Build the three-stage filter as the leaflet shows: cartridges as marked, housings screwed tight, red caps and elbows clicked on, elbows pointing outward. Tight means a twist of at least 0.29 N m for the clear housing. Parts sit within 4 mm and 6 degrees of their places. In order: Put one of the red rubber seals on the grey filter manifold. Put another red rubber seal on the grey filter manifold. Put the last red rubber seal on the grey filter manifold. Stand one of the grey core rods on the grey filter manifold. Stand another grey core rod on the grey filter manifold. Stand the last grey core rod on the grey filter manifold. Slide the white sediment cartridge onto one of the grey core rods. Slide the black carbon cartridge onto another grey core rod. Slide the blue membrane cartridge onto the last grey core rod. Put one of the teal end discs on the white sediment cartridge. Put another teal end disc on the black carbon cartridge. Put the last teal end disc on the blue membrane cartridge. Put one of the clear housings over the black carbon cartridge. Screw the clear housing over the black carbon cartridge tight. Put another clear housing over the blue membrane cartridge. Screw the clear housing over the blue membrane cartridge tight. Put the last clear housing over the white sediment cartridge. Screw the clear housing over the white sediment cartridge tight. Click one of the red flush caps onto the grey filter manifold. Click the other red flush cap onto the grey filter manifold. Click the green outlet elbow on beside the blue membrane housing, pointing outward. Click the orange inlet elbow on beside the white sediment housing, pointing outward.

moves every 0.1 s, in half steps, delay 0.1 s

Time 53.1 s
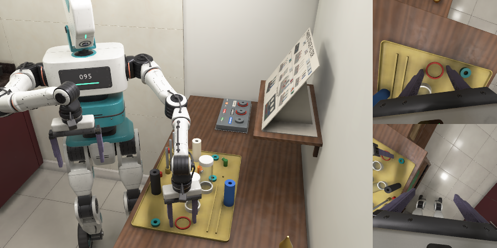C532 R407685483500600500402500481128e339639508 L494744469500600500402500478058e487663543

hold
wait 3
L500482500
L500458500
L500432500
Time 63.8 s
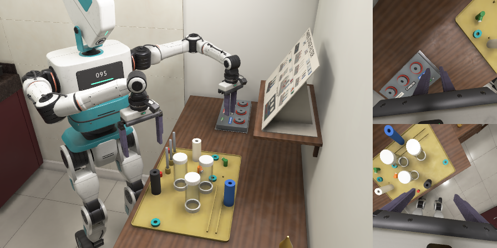C532 R458685504500600500419500441128e386639498 L547715619501600500427501431030e504646682

L424468427
L423470429
L421472432
L419472433499502502500
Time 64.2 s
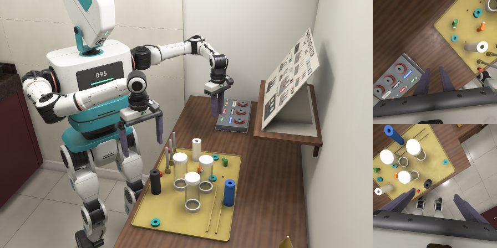C532 R458685504500600500419500441128e386639498 L530708603501600500427501431030e508647676

Re502500501 L419472433e528496449
L418472435e526494439
L417472437e527494433
L413478440e526494426
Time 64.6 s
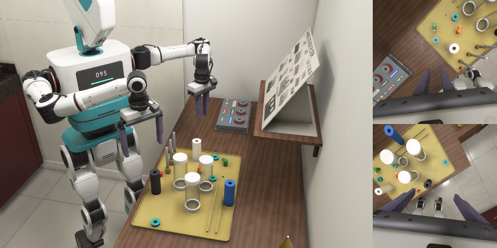C532 R458685504500600500419500441128e386639498 L511701589501600500427501432030e514647664

L411482441e523490418
L410490443
L413502446
L430520456
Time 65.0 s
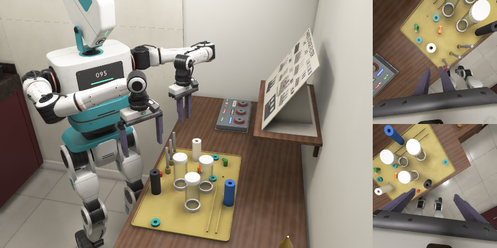C532 R458685504500600500419500441128e386639498 L491698576501600500427501432030e519645646

L448536469
L472538485
L491532496
L498516499
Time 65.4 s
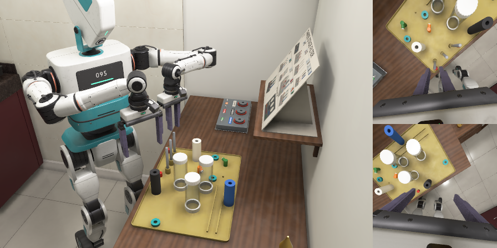C532 R458685504500600500419500441128e386639498 L482706570500600500427500432030e520648634

L500504500
L500500500
hold
L500502500
L502516501
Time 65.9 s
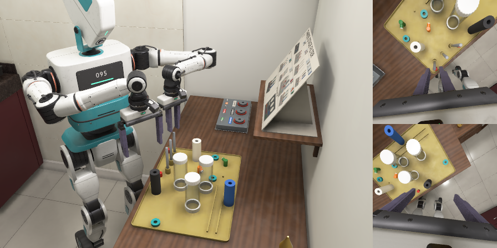C532 R458685504500600500419500441128e386639498 L482707570500600500427500432030e520648634

L501532503
L501542503
L500544500
L500534500
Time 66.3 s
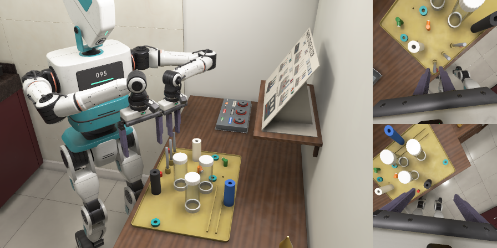C532 R458685504500600500419500441128e386639498 L482714570500600500427500432030e520651635

L500522500
L500510500
hold
hold
